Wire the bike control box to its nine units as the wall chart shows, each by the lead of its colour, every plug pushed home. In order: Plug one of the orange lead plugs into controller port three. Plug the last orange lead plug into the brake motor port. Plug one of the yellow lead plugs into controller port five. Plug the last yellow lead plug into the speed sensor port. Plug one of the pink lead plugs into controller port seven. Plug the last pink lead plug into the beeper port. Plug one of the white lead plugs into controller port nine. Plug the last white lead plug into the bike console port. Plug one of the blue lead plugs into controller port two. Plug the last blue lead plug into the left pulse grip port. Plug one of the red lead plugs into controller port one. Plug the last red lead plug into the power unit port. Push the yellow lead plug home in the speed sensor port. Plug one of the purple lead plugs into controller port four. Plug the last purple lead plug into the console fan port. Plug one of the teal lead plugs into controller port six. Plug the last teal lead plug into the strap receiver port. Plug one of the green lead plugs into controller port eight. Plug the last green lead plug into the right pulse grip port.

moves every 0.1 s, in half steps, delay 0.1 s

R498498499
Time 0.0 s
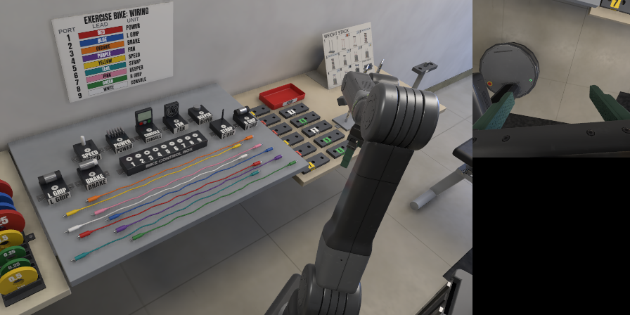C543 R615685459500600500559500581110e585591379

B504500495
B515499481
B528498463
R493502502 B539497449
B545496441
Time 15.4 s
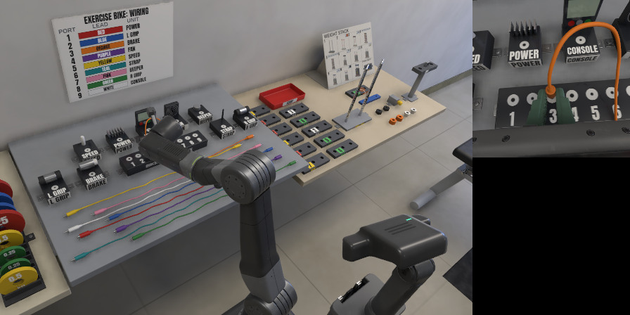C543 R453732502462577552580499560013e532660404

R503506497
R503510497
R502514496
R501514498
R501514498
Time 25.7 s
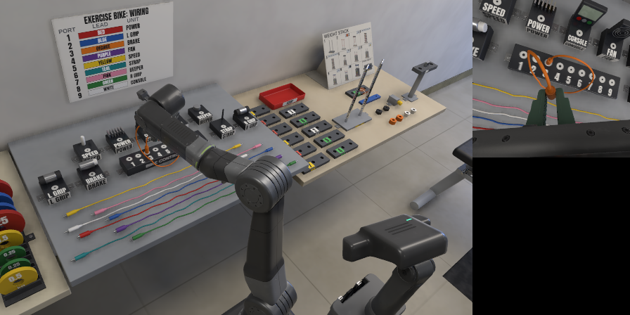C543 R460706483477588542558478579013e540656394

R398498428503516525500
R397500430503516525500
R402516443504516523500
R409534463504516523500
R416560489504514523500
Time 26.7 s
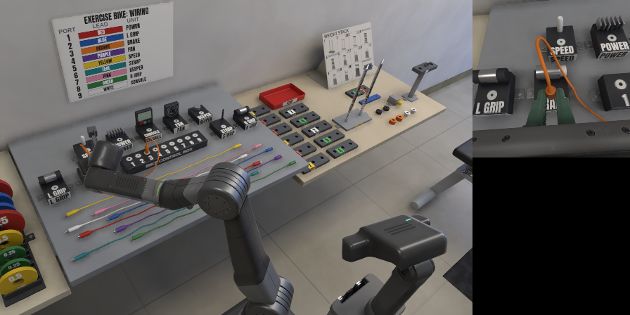C543 R415729469459573554580500560013e519663394

R492522514
R496512509
hold
hold
hold
hold
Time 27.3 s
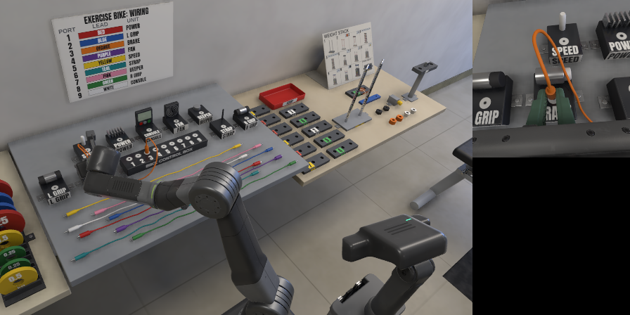C543 R413734472459573555580501560013e514665397

R504498502
hold
R504498502
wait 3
R503502497
R505508498
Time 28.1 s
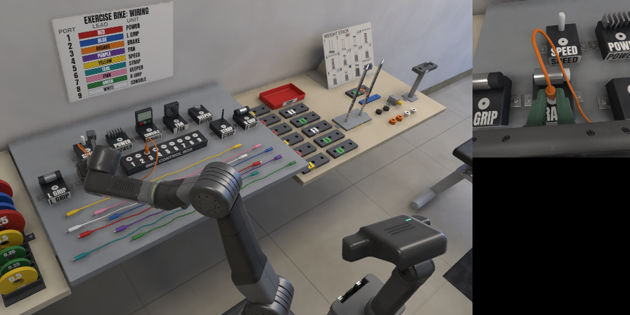C543 R413734472459573555580501560013e514665397

R503510499
R503512499
R503512499
R503512499
R503510499
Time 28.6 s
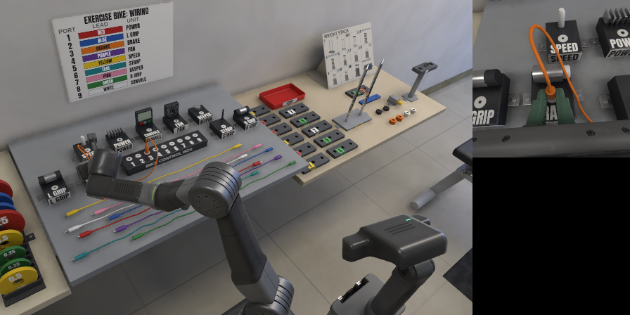C543 R413737472458572555580501560013e513666397

hold
hold
R503510499
R503514499
R503520499
R503524499
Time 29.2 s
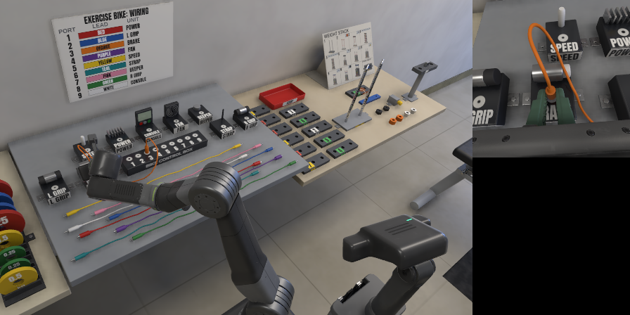C543 R413737472458571556580501560013e513666397

R503524499
R503514499
R503506499
R503496497
R503494497
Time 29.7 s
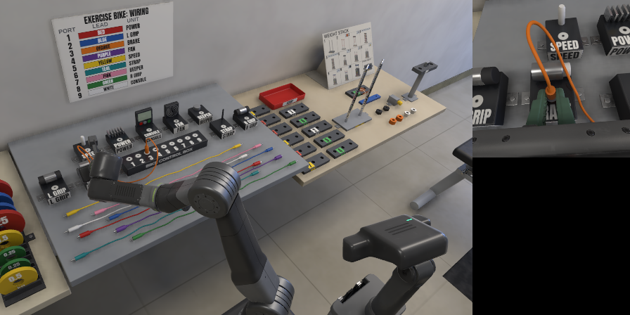C543 R413738472458572556580501560013e513666397

hold
hold
R503494497500500500510
R503494497500500500508
hold
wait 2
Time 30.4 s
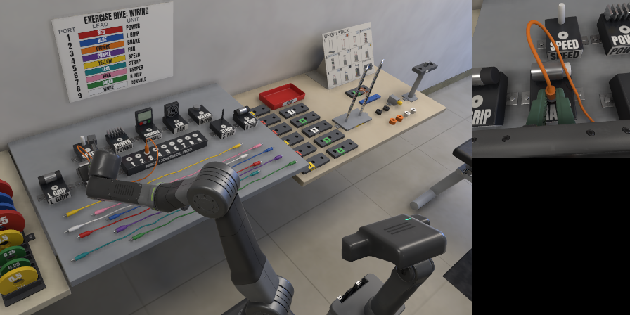C543 R413738472459573555580500560021e513666397

hold
R505496498
R507488492
R514476482496504500500
R522466472488508502500
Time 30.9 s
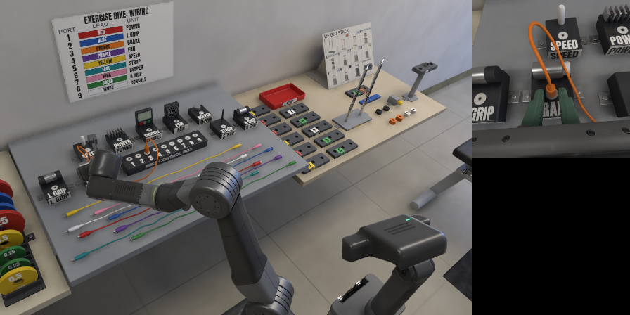C543 R415735470459573554581501559021e515665396

R526460468479514504500
R528460464468520504500
R529460462462526504500
R527460459457528504500
R527460459457526506500
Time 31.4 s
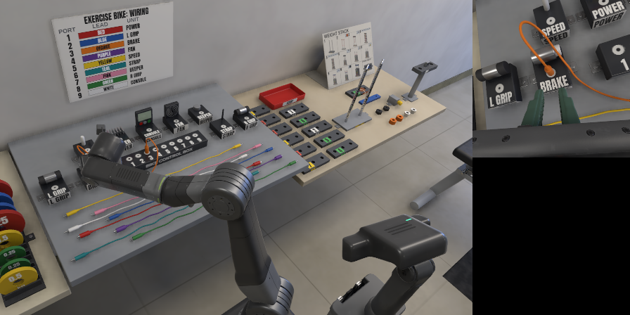C543 R421726461465584540590518541021e521662393

R527460461457526506500
R527458461455528505500
R527458461455528503500
R520464463457528504500
R509472467457528506500
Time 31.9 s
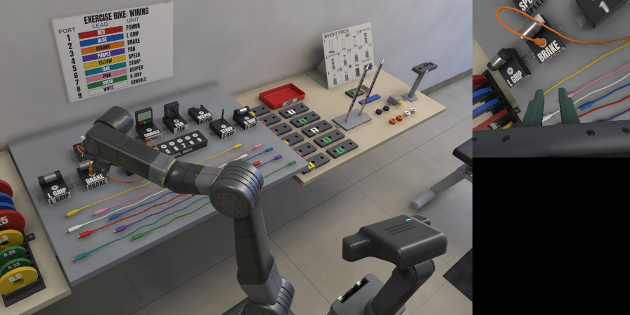C543 R428715450467594512594532506021e525660394

R495488474457528506500
R479508483457526504500
R470526490457526504500
R473538491459528505500
R480544492458528507500
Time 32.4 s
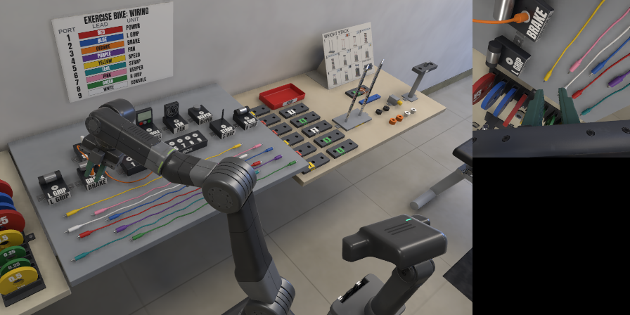C543 R422718444461590480588530464021e520663400

R484548491458526507500
R485548494457526506500
R485548494457528506500
R485546494459528505500
R487544495461526506500
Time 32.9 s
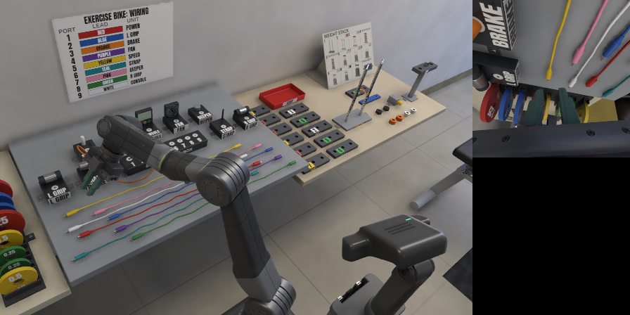C543 R417732442449575458573512433021e517666407

R488538497467522506500
R492526499477514504500
R496512498487508501500
R501504498
R503498499499500502500
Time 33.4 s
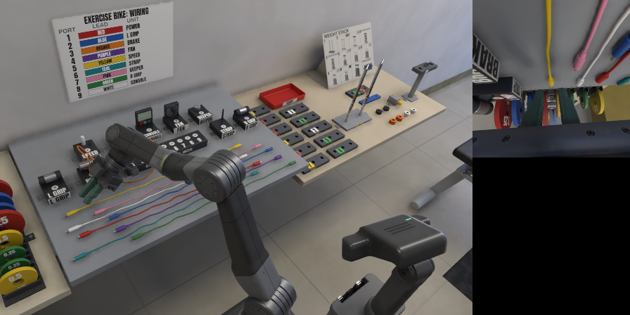C543 R415738442441565451564500423021e516668411

hold
hold
R491504490501500498500
R480510481503500497500
R468516472504500495500
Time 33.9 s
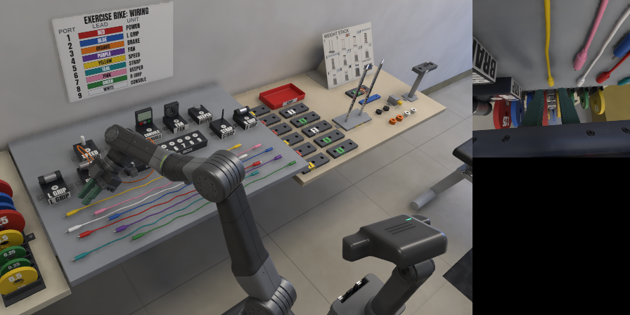C543 R413739440442565452564500423021e514669411

R465520470504500495500
R472524478503500497500
R486520486503500499500
R495514491
R499510497
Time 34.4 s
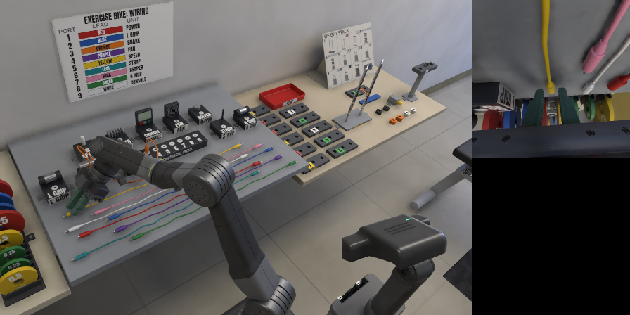C543 R406745434444568453564500423021e509671409

R500506500
R503502499
R503500499
hold
R503498499500500500479
R503498499
hold
